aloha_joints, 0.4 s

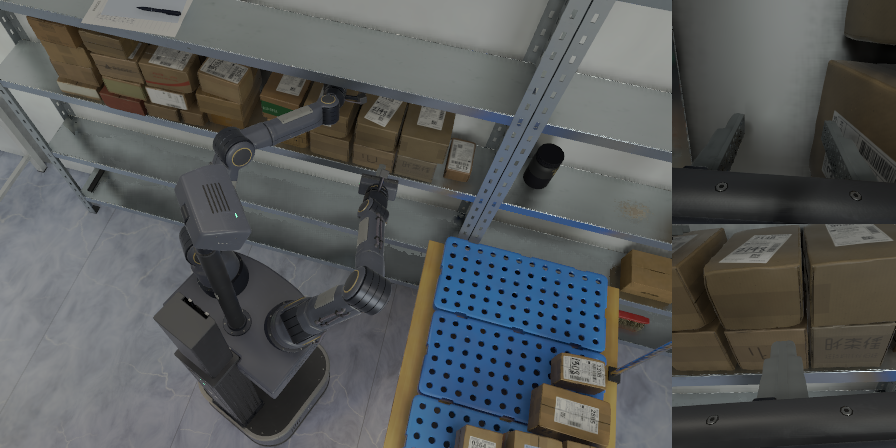R joints 23 13 38 113 7 -6 145, 568 -109 1216, 85 41 -34, 43 -90 -3, 0. L joints -27 41 -12 62 90 -41 -4, 756 173 1309, 90 37 -22, -20 -8 -98, 69. Torso joints 573. Base. Camera -299 -546 2583, 40 28 -87, 60 -80 2
[-0.471, 0.721, -0.217, 1.090, 1.573, -0.713, -0.065, 0.63, 0.398, 0.231, 0.664, 1.973, 0.127, -0.107, 2.539, 0.00, 0.573, 0.000, 0.000, 0.000]

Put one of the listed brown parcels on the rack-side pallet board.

[-0.392, 0.808, -0.184, 0.925, 1.634, -0.669, -0.178, 0.63, 0.398, 0.229, 0.665, 1.974, 0.127, -0.108, 2.540, 0.00, 0.573, 0.000, 0.000, 0.000]
